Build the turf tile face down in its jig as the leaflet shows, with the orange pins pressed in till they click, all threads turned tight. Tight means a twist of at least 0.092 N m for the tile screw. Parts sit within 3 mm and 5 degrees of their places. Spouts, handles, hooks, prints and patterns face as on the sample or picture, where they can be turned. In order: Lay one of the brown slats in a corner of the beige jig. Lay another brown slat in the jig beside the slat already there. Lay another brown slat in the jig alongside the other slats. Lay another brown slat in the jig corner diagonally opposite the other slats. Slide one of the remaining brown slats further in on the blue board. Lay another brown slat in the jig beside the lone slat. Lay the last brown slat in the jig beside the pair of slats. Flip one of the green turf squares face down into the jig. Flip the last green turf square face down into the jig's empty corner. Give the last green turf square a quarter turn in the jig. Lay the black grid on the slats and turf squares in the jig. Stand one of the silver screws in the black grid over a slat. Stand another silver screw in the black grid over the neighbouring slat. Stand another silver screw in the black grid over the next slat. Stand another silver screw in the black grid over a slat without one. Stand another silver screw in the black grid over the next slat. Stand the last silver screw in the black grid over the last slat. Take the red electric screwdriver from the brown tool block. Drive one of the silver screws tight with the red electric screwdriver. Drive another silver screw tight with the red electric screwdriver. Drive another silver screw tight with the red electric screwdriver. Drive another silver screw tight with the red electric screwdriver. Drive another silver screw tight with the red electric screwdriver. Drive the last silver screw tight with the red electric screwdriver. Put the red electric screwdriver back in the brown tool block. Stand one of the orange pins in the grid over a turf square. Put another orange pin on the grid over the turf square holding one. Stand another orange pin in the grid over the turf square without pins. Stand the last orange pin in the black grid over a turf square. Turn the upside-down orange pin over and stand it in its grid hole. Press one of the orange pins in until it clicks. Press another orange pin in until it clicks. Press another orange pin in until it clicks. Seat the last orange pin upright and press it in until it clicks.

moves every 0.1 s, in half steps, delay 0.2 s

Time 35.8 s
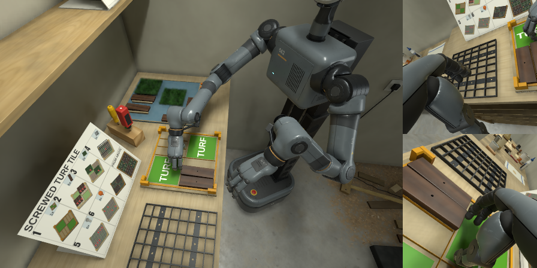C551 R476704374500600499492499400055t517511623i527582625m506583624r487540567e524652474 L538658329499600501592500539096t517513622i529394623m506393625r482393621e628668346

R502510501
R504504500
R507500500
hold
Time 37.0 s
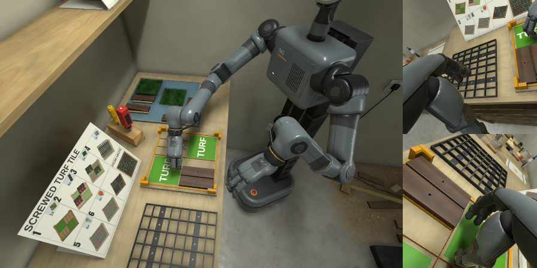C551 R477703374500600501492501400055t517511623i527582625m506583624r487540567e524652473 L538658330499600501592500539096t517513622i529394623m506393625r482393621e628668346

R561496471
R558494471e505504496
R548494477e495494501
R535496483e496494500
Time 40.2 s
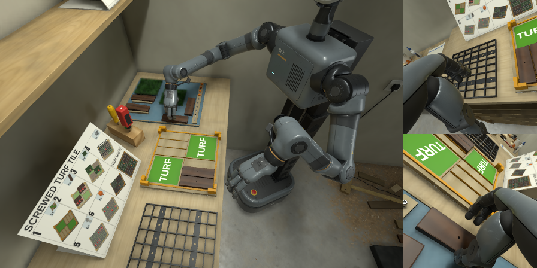C551 R463703451501600500489500401055t517511623i527582625m506583624r487540567e532651530 L538658329499600501592500539096t517513622i529394623m506393625r482393621e628668346

R500510500
R501520498501500498500
R501526498
R500526500
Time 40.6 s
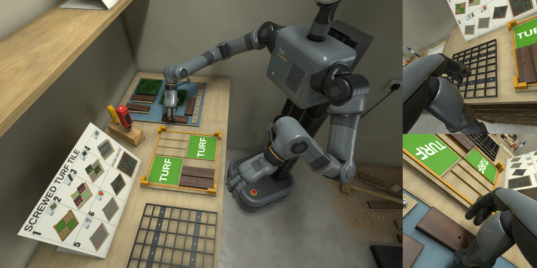C551 R463705451501600500489500401055t517511623i527582625m506583624r487540567e532651530 L538658330499600501592500539096t517513622i529394623m506393625r482393621e628668346

R500524500
R500518500
R500510500
hold
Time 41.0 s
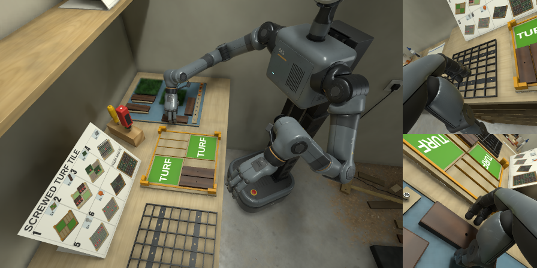C551 R464710451502600501489501401055t517511623i527582625m506583624r487540567e532653528 L538658330499600501592500539096t517513622i529394623m506393625r482393621e628668346

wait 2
Rt500506500i499494500m500495500
Rt500511500i499489500m500489500
Rt500512500i499489500m500488500
Rt500502500i500501500m500501500r500500499
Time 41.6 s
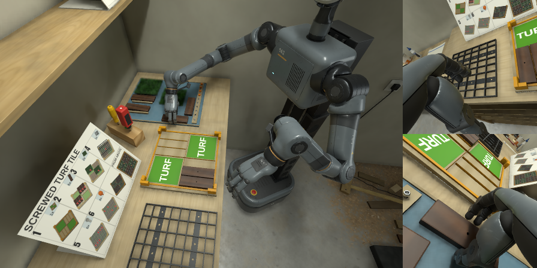C551 R464711451501600501489501401055t517511623i527582625m506583624r487540567e533653528 L538658329499600501592500539096t517513622i529394623m506393625r482393621e628668346

Rt501507499i500500499m500501499r500500497
Rt501513498i500498499m500499498
Rt501511498i500495499m500496498r500500497
Rt501512498i499492499m500492498r500500497
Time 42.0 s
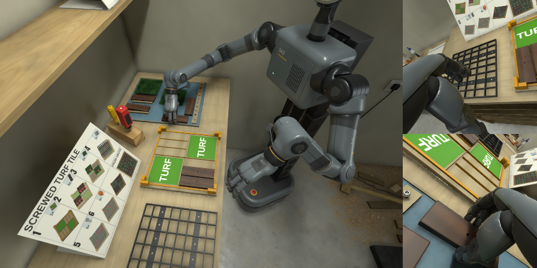C551 R464711451501600501489501401045t517516624i526578625m506578625r487540566e533653528 L538658330499600501592500539096t517513622i529394623m506393625r482393621e628668346

Ri499491499m500492499r500500497
Rr500500497
Rt501512498r500500497
R500490500
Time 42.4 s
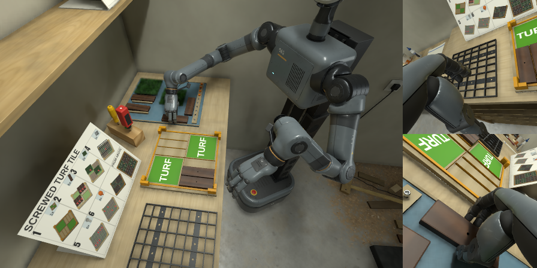C551 R464711451502600501489501401043t517518623i526577624m506577624r487540561e533653528 L538658330499600501592500539096t517513622i529394623m506393625r482393621e628668346

R501476498t501513498i500493499r500501497
R507456488499500502500
R516436468497500501500
R528432447496500500500r500501499e490486501
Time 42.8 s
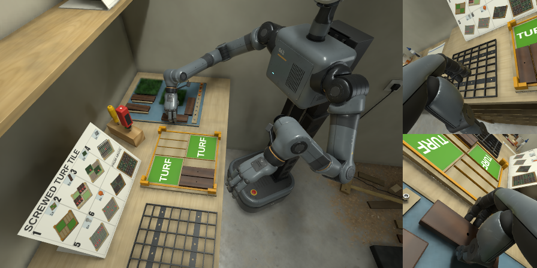C551 R464708451501600501489501401043t517517623i526577624m506577624r487541558e532653529 L538658330499600501592500539096t517513622i529394623m506393625r482393621e628668346

R536444430493500500500
R541464417493500500500
R545482410493500500500
R546494409493500500500
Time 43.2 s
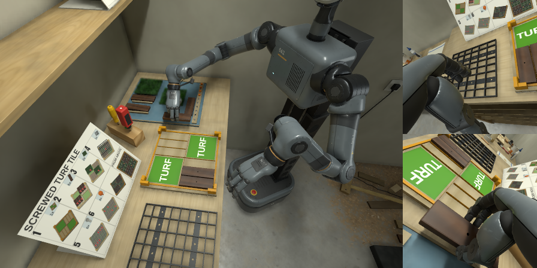C551 R470695438501600497488497401043t517517623i526577624m506577624r487542557e531651529 L538658330499600501592500539096t517513622i529394623m506393625r482393621e628668346

R546500409493500500500
R546498409493500500500
R548500410492500502500
R549500408492500502500
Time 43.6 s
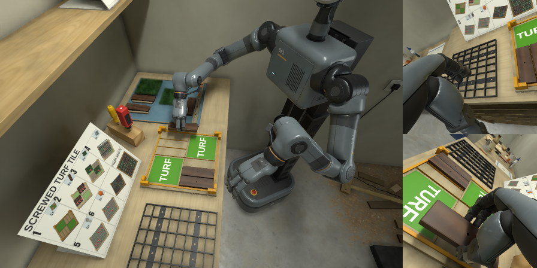C551 R480693418500600492489492401043t517517623i526577624m506577624r487542557e529655521 L538658330499600501592500539096t517513622i529394623m506393625r482393621e628668346

R548500410493500500500
R546502409493500500500
R546504409492500502500
R546512413493500500500
